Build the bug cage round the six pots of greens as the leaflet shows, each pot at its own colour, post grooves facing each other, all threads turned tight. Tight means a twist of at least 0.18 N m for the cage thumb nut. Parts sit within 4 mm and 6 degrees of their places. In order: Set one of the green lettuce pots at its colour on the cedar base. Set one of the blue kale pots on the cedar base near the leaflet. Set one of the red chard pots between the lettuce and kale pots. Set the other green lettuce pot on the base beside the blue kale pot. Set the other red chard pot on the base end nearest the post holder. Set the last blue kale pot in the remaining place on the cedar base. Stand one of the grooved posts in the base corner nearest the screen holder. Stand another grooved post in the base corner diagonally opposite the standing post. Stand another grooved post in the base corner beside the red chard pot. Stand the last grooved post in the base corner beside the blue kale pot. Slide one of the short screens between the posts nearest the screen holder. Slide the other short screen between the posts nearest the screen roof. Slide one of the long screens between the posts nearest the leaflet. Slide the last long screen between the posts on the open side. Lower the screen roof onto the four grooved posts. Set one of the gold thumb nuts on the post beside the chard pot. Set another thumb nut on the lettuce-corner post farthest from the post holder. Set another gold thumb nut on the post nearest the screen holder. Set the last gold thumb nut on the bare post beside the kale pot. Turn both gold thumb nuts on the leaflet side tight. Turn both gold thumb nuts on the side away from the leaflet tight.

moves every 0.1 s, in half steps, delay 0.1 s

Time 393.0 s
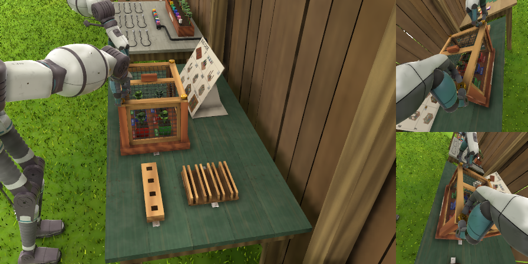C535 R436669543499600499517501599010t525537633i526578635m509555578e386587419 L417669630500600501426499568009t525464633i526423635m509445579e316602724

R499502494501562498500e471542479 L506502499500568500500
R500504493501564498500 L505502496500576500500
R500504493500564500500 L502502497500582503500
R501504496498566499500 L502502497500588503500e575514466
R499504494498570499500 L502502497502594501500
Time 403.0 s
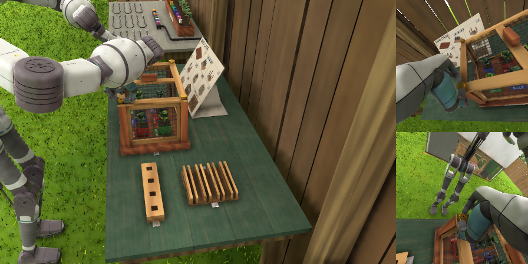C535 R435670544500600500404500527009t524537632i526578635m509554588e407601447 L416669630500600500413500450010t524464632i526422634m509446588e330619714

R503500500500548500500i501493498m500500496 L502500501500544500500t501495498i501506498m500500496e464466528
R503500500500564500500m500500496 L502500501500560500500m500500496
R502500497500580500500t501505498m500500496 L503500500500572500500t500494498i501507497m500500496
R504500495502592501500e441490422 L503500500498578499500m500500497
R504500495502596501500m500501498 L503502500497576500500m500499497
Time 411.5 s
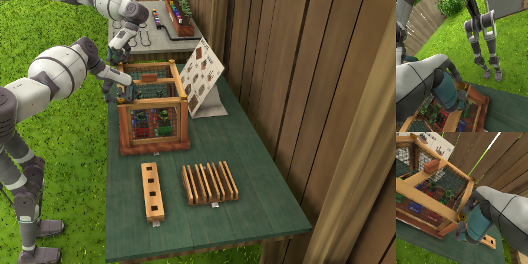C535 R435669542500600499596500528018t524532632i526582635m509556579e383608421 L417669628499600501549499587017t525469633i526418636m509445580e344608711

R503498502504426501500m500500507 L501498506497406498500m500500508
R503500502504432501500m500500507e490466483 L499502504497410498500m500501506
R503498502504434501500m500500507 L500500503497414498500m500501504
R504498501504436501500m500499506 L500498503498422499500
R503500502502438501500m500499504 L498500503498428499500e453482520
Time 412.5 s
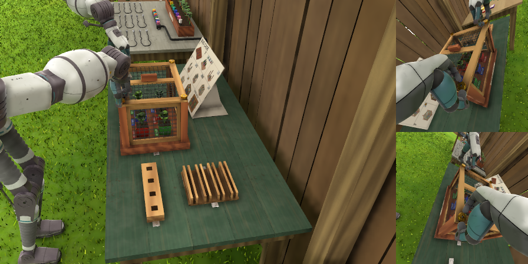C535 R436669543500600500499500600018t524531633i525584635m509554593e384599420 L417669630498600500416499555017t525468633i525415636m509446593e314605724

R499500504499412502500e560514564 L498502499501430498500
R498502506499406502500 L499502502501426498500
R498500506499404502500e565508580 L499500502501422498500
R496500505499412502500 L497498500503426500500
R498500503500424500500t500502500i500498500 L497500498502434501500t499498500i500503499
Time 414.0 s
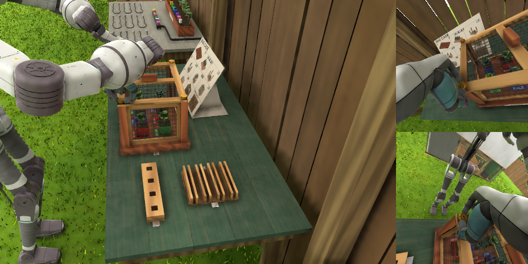C535 R435670544499600500404499526010t524536632i526578635m509554589e406604447 L416669630500600499413500450009t524464632i526423634m509447589e328623713

R503500500500532500500m500500496 L500500500500530500500m500500496e477474521
R503500500500550500500t501505499m500500496 L501502498500546500500m500500496
R504500498500568500500m500500496e461496444 L503502500500562500500m500500496
R505500496500584500500m500500496 L503502500498574499500m500500496
R505500496500594500500m500500496 L503502500497578500500
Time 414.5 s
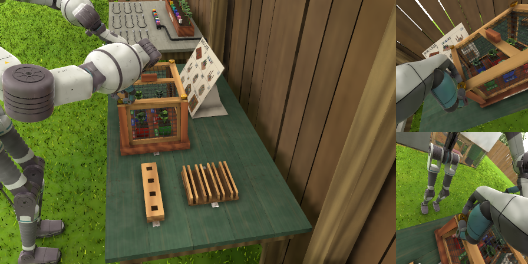C535 R435670544500600499419500559009t524537633i526578635m509555583e401604439 L416669630499600501402500482009t524464632i526423635m509446583e322616719

R504502495502596501500m500501497e438486422 L503502500497574500500m500499498
R505502494503592500500 L506502499498570499500
R505502494503584500500m500501499 L506502499498570499500
R502500494503576500500 L503502500497568500500m500498499
R502502494501572498500 L503502500497568500500
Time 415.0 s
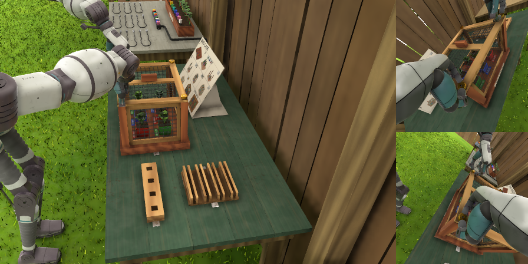C535 R436670544499600499491501600010t524537633i526578635m509556579e387600422 L417669630500600501412499548009t524464632i526423635m509446580e314607724

R502502494501570498500 L504502498499570502500e525486496
R499502494501566498500e468514479 L504502498499570502500
R499502494501564498500 L504502498499572502500
R499504494500564500500 L502502497500578500500
R499504494500564500500 L501502496502584501500
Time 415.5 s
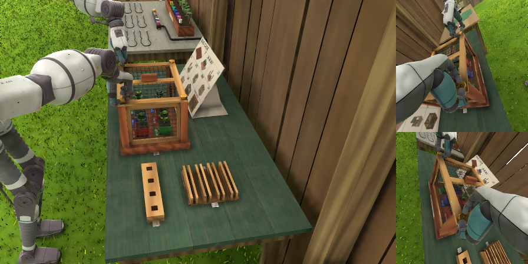C535 R436669543499600500552500586010t525537633i526578635m509556579e379601415 L417669629500600500460500591010t524463632i526423635m509444579e321605722

R499504494498568499500 L501502496500590503500
R499504494498572499500 L501502496500594503500e586514457
R499504494498580499500 L501502496502596501500
R498504496498586499500 L498502496502594501500
R498504496498582499500e545546558 L498502496503584502500e577500452
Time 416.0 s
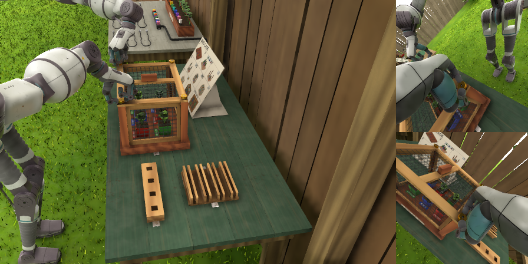C535 R435669542499600501593500536010t525537633i526578635m509556579e381608419 L417669629501600500541500591010t524463632i526423635m509444579e340609713

R497504498497574498500t500504499i501495499e549530561 L500502497503572502500t501496499i501505498
R497504498496558499500t500502500i500499500 L500502497503556502500t500499500i500502500
R500504497497538500500t500501500i500501500 L500502500502536501500t500501500i500499500
R500502497497508500500t500499500 L498500499502506501500
R501500498497478500500i500501500 L501498498502480501500t500501500
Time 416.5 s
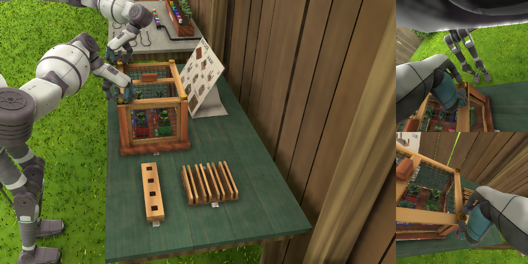C535 R435669542500600501597500478011t525536633i526578635m509556579e390617432 L416669628501600499585500553011t524464633i526422635m509444579e354609704

R503500500498452499500t500499500i500501500e476466458 L503498500502456501500t500501500i500499500
R503500500500434500500t500497501i500503500 L502500501500438500500t500504501i500497500
R503498500502422501500t499495501i499504500 L500500503498422499500t500505500i499494500m500501504e434496543
R502498501504416501500 L502500504498410499500t500503500m500502508
R502498501504418501500t499499499i499503500m500499505 L501498506498406499500m500502509
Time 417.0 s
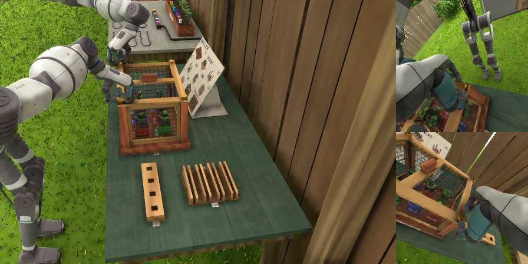C535 R435669542500600499597500523016t525532634i526581635m509556579e384609422 L417669628500600501553499584016t524468633i526418635m509444580e345609710

R502502501504424501500t500501499m500500507e476462468 L499502504498404499500t500499500m500501508e413488548
R503498502504430501500m500500507 L502500504497408498500m500500506
R505498504504434501500t500501500m500500507 L499500504497414498500
R503498502503436500500m500499506 L499498504497420498500
R503498502503436500500m500499505 L500498503497426498500
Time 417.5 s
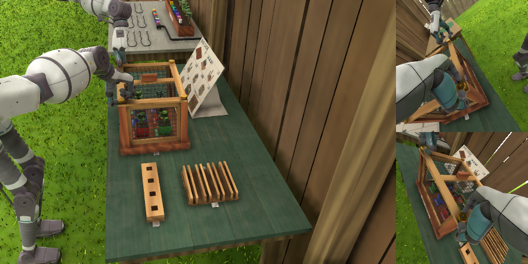C535 R436669543500600499560501580018t524531633i525584635m509555587e379600415 L417669629499600501471498596017t524468633i525416635m509446592e324606721

R502500501502436501500 L499500502498430499500m500500501e461486513
R502498504502436501500m500500502 L499500502500432497500
R502498504502432501500 L499500502500432497500
R499504504500426503500 L496504502498432499500
R499500504502420501500e549514548 L499500502501432498500
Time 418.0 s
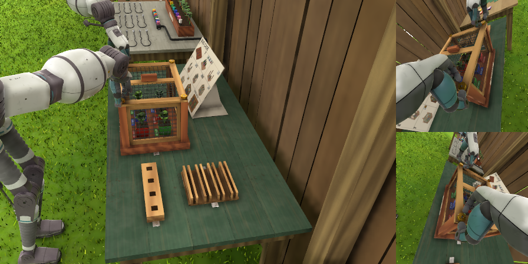C535 R436669543501600500503500600018t524532633i525584635m509554593e384599419 L417669630499600500418499558017t524468633i525415635m509446593e315604724

R498500506502414501500 L499498502501432498500
R498502506499408502500 L497500500501428498500
R498500506499404502500e567512581 L497500500501422498500e539538477
R498498506499408502500 L498500499501424498500
R498500503499420502500t500501500i500499500 L500500500503430500500i500501500
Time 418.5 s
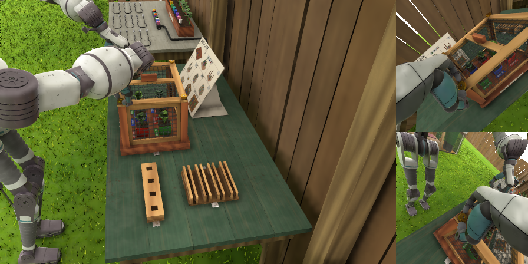C535 R435669544500600501430500571018t524532633i525584635m509554593e398603435 L416669630499600499400499495017t524468633i525415635m509446593e318612721

R496504502497438500500t500505500i501496500e537498554 L498502499503442500500t500496500i501505500
R497504500497456500500i501495500 L498502499503458500500
R497500500497474500500i501495500 L498502499503476500500t500496500i501505500
R497502500t500502500i499500500 Li500505500
Rt500497500i500499500 Lt500503500i499500500
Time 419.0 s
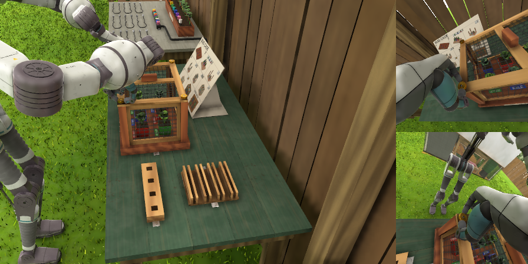C535 R435670544500600500404499527011t524536633i526580635m509554593e406604447 L416669630500600499413500451011t524465633i526420635m509446593e328621714

R500502500500500500500t500500499i500497499m500500498 Lt500501500i500502499m500500499
Rt500503498i501494498m500499496 Lt501497499i501504498m500500496
Lt501494498i501506497
Rt500502499i500497498m500500496 Lm500500496
R503500500500512500500t501504499i501495498m500500496 L500500500500510500500t500494498i501507498m500500496
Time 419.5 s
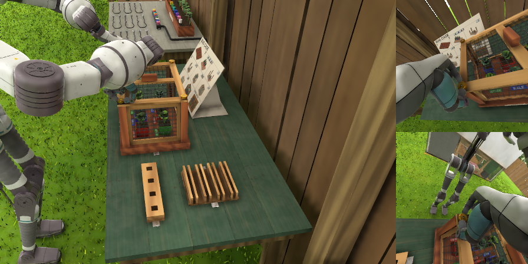C535 R435670544500600500404500526010t524536632i526579635m509554590e406604447 L416669630500600500413500450010t524464633i526422635m509446590e329621714

R503500500500526500500m500500496 L501500498500526500500m500500496
R502498497500546500500t500504499m500500496 L501500498500544500500m500500496e468466526
R502500497500564500500t500505499i501493498m500500496 L503502500500558500500m500500496
R504500498500580500500m500500496e452492433 L503500500500568500500m500500496
R505498496502592501500m500500496 L501500498499576502500m500500496
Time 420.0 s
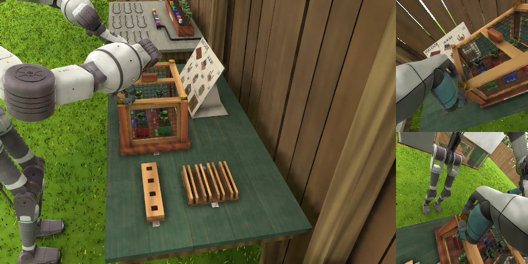C535 R435670544500600499417500556010t524536633i526578635m509554583e402604440 L416669630500600500402500478009t524464632i526423635m509446584e323615719

R504500495502596501500t501505498m500501497 L501502498497576500500
R504502495502592501500e440482429 L503502500497572500500m500499498
R505500494503586500500m500502499 L504502498498570499500
R504502495503580500500 L504502498498568499500
R502500494501574498500 L503502500497566500500
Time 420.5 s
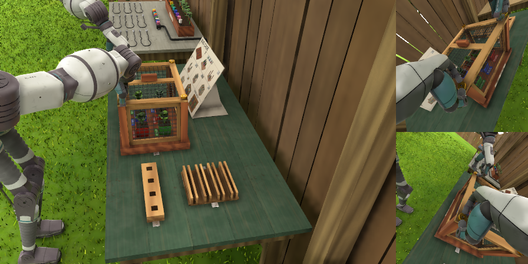C535 R436670544499600499486501599009t525537632i526578635m509555579e387600423 L416669630500600501411499545009t524463632i526423635m509445579e315605724

R502500494501568498500 L504502498499566502500
R501502496501564498500e466512475 L502502497499568502500
R499502494501564498500 L501502498499570502500
R499502494501564498500 L502502497500576503500
R499502494501564498500 L501502496500582503500e563514475
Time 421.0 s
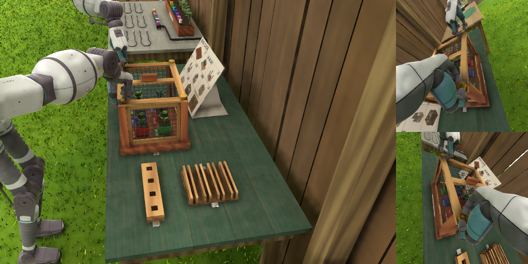C535 R436670543499600500548501588010t525537632i526578635m509556579e379600416 L417669630501600500455500589009t524463632i526423635m509445579e320603723

R499504494500566500500 L501502496502586501500
R499504494498570499500 L501502496502592501500
R499504494498576499500 L498502496500596503500e588512455
R498504496498584499500 L498502496500596503500
R498504496498584499500 L498502496503588502500
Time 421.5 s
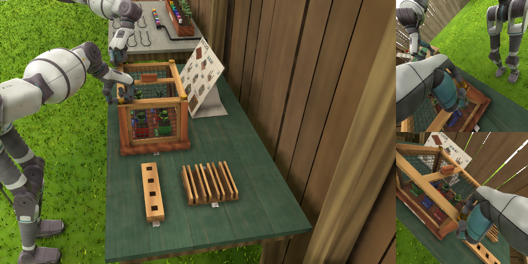C535 R435670542499600501591500542010t525537632i526578635m509556579e380607418 L417669629501600500535500594009t524463632i526423635m509445579e339607714

R497504498497578500500e548542563 L500502497503578502500t501495499e569498456
R497504498496566499500t500502499i501497499e547524557 L498502499503562502500t500498500i500503499
R498504499496548499500t500501500i500500501 L498502499503544502500t499500500i500500501
R500502497497520500500t500499500i500501500 L498502499503518502500t500501500i500499500
R501502498497490500500 L498500499502490501500
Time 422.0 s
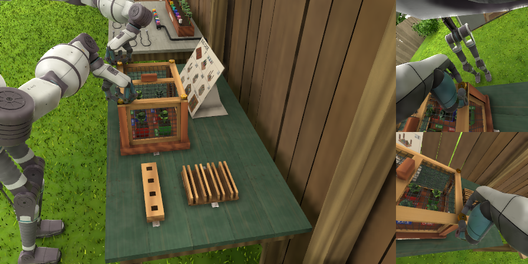C535 R435669542501600501598500479011t525536632i527578635m509556579e390616432 L416669628501600499584500554010t524464633i526423636m509445579e354607705

R503500500498462499500t500499500i500501500 L500498500502464501500t500502500i500499499
R503498500500440500500t499498500i499502500 L502500501502444501500t500502500i500498500
R503498500502426501500t499495501i499504500e456450438 L503500502500428500500t500506502i499494500m500500501e443498537
R503500500503416500500 L502498504500414500500t500504500m500501507
R502498501503416500500t500498500i500503500m500499502 L499498504498406499500t500501500m500500507
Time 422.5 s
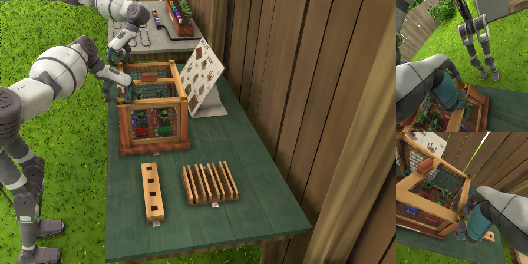C535 R435669542500600499599500517016t525533633i526581635m509556579e385610423 L417669628500600501559499581015t524467633i526419635m509445579e347608710

R499500502504422501500t500501500i500502500m500499507 L499502504498404499500m500500507e412488549
R503498502504428501500m500500507 L501500506498406499500m500500507
R506498502504432501500m500500507 L501498506497410498500m500501506
R503500502504434501500m500500507e504472495 L499500504497416498500
R503498502503436500500m500499506 L499498502497424498500
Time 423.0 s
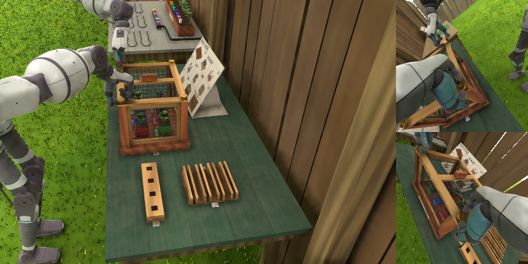C535 R436669543500600499564500577018t525532633i526584635m509555586e378601415 L417669629499600502477498597017t524468633i525416635m509446591e326604721

R503498502502438501500 L499500502498428499500
R502498504502436501500m500500502 L499500502500430497500m500499501
R499500504502432501500 L499500502500432497500e468518504
R499500504502428501500 L498500503498434499500
R501498506502424501500 L498500503498432499500
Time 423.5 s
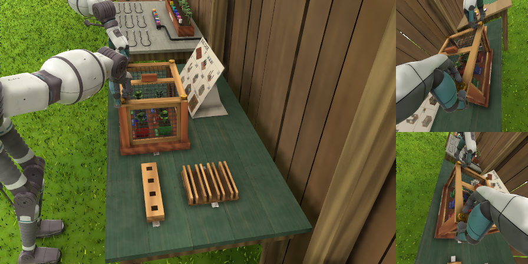C535 R436669543501600500508500600018t525532633i526584635m509555593e383598418 L417669630499600500421499562017t524468633i525416635m509446593e315604724

R498502506500416503500 L497502500501430498500
R498500506499410502500e562516568 L498500499501428498500
R499500504499404502500 L500500500501424498500
R499498504500406500500e564508579 L499500502501422498500
R496500505499414502500 L497498500503426500500
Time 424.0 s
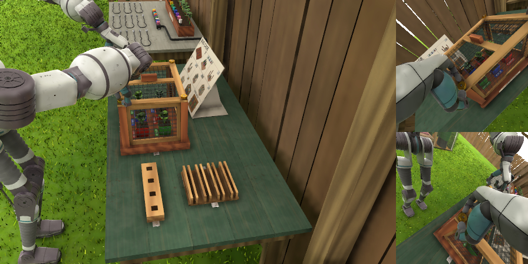C535 R436669544500600500435500576018t525532633i526584635m509555593e396603433 L416669630499600499400499501017t524468633i525416635m509445593e317612722

R498500503499430502500t499503500i500497500 L496500499503438500500t500497500i500503500e555538466
R498502503499448502500t499505500i500495500 L498502499503452500500t500495500i500505500
R499504502497466500500 L500502500503468500500
Rt500503500i500495500 Li500505500
Ri500501500 L500500497502496501500t500503500i500505500
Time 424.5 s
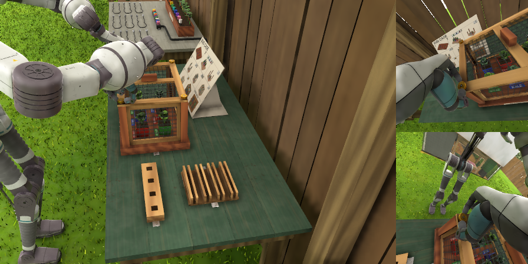C535 R435670544499600500404499528012t524536633i526581635m509555593e406604447 L416669630500600499413500452012t524464633i526420635m509445593e328622714

R498500499500500500500t500498499i500499499 Lt500502499i500501499
Rt501501498i501496498m500500497 Lt501499499i501503498m500500497
Rt501504498i501493498m500499496 Lt501495498i501505497m500501496
R500500500i501494498 L500500500t501496499m500501496
R500500500500506500500t500505499i501493498m500500496 L500500500500506500500t501496499i501505498m500500496
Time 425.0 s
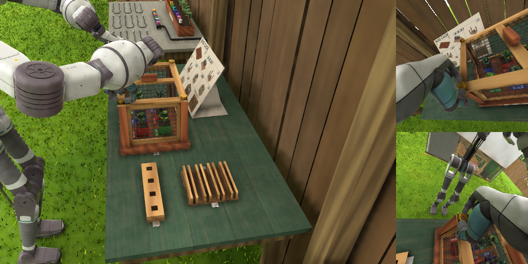C535 R435670544499600500404499527011t524536632i526579635m509555590e406604447 L416669630500600500413499450010t524464632i526422635m509445591e329622714

R503500500500520500500t500506499m500500496e491492486 L500500500500518500500m500500496
R503500500500538500500i501493498m500500496 L501500498500536500500t500494499i501507498m500500496
R504500498500556500500m500500496 L503500500500554500500m500500496
R502504497500572500500t501505498m500500496 L502504501500566500500t500497499i501505499m500500496
R505502496500588500500m500500496e447492427 L501504498498574499500i501504499e450452535
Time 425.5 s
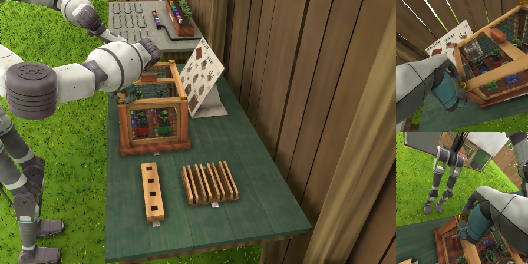C535 R435670544500600499414500551009t523537633i526578635m509554584e402604442 L416669630499600500404499473009t525464633i526423635m509446584e323618718

R505502496502596501500 L501504498498576499500t499498499i500503499m500499499
R504500495502594501500m500501497 L503502500498574499500m500499501
R502502494503588500500 L503502500497570500500m500500502
R504502495503582500500e449478445 L504502501497568500500
R502502494503576500500 L504504501499568502500
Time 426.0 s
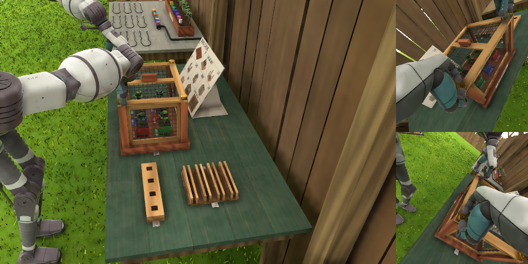C535 R436670544499600499480501598009t524537633i526578635m509555579e388601424 L416669630500600501408499540009t524464633i526423635m509445583e314607724

R502502494501570498500 L503504500499566502500m500500502
R501504496501566498500e467510474 L502504497499566502500
R501502496501564498500 L502504497499570502500
R499504494500562500500 L502504497499574502500
R499502494500562500500 L502504497499578502500
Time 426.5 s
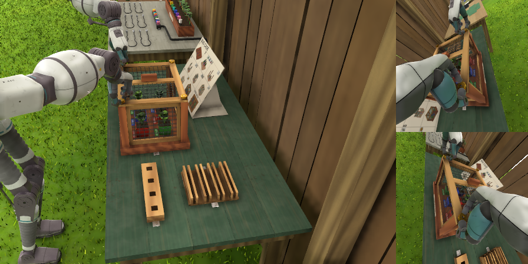C535 R436670543499600500544500590009t524537632i526578635m509555579e380600416 L417669629500600501450499587009t524463632i526423635m509445585e319604723

R499504494498566499500 L502504497500584503500e567514470
R499504494498570499500 L501504496502592501500
R499504494498574499500 L499504494502596501500
R498506496498580499500 L498504496500596503500e590510452
R498506496498584499500 L498504496502592504500
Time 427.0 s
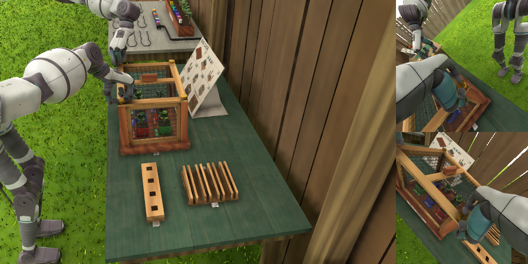C535 R435669542499600501588501547009t524537633i526578635m509555579e380606418 L417669629501600500528500596009t524463632i526423635m509445585e337609715

R498504496497582498500 L498504496503582502500
R497504498496572499500t501504499i501496499 L498504496503568502500t500499500i500503499
R498504499496554499500t500501500i500499500 L498504499503552502500i500501500e544494470
R498504499496532499500t500499500i500501500 L500502500503530502500t500501500i500499500
R501502498497502500500 L500500500502502501500
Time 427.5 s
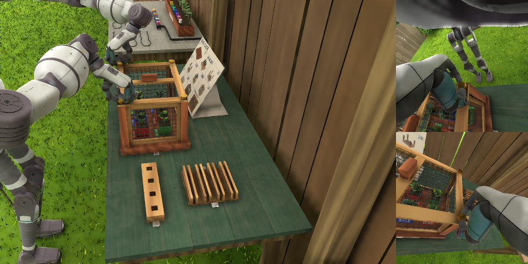C535 R435669542500600501598500482010t524536632i527577635m509555579e389618431 L416669628501600499583500556009t524463632i526422635m509445585e353609705

R503500500497472500500t500499500i500501500 L500500500502474501500t500502500i500499500
R503498500500448500500t500499500i500501500 L500498500502452501500i500498500
R503500500501432498500t500496500i499504500e459454440 L502500501500436500500t500504500i499496500
R503500500503420500500t499495500i499504500 L500500503498420499500i499495500m500500502
R502500501503414500500m500500501 L502500504498408499500t500502501m500500505e419492550
